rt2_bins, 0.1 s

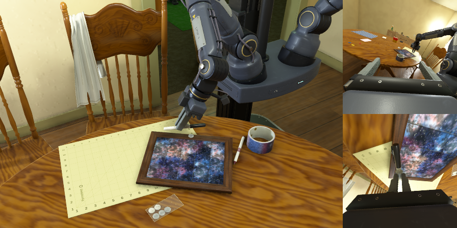R 271 -596 75, -17 -43 -89, 93 -36 0, 9. L 425 45 209, 12 -99 -7, -96 -13 26, 110. Camera 1018 -1019 779, -70 37 -61, 48 88 -2

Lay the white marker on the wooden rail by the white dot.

0 129 137 122 128 128 114 255 128 128 128 128 128 128 0
